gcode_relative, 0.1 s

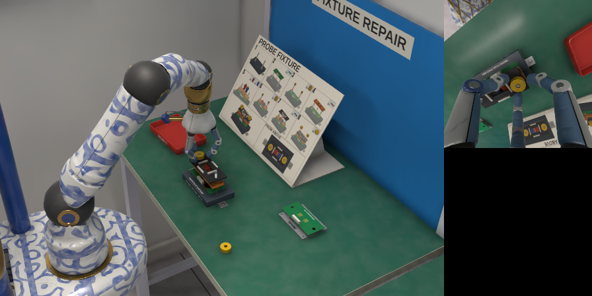R 447 211 93, -1 0 -100, 79 62 0, 36, tips 0 -26 147, 22 13 147, -23 13 147. Base. Camera -8 -1093 1131, 30 75 -60, 93 -37 0

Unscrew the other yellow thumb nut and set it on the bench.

G91 G1 X0.8 Y0.4 Z-0.1 A-0.4 B0.2 C-11.8 S36.5
